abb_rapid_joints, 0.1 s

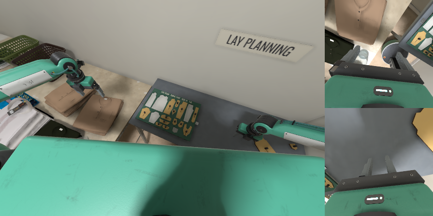R joints 72 84 -116 117 63 -52 71, 353 -464 64, 1 0 -100, -47 -88 0, 37. L joints 69 77 -77 113 -97 85 -144, 485 437 250, 0 0 -100, 0 -100 0, 110. Torso joints 821. Base. Camera 122 5 746, 52 4 -86, 7 -100 0
T_ROB_R: MoveAbsJ [71.9,84.1,-116.3,117.3,63.4,-52.3,70.7], vmax, fine, tool0;
T_ROB_R: g_MoveTo 37.5;
T_ROB_L: MoveAbsJ [68.5,77.2,-76.8,113.1,-97.3,84.6,-144.4], vmax, fine, tool0;
T_ROB_L: g_MoveTo 110.0;
Set_torso [820.9];
Set_base [0.0,0.0,0.0];

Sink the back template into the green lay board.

T_ROB_R: MoveAbsJ [71.0,89.1,-115.4,113.4,68.0,-49.7,56.9], vmax, fine, tool0;
Set_base [0.0,0.1,0.0];
